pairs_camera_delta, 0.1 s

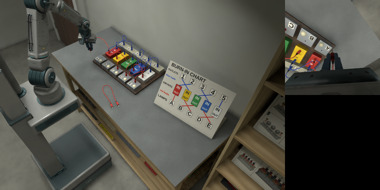R -369 -330 1623, 2 52 85, -100 -5 5, 11. Base. Camera 1164, -1 -66 -75

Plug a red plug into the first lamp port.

position x=+22 y=-16 z=-4 rotation rx=+10.9 ry=-4.0 rz=-4.6 grip=-11 | base forward=+0 left=+0 turn_left=+0.0
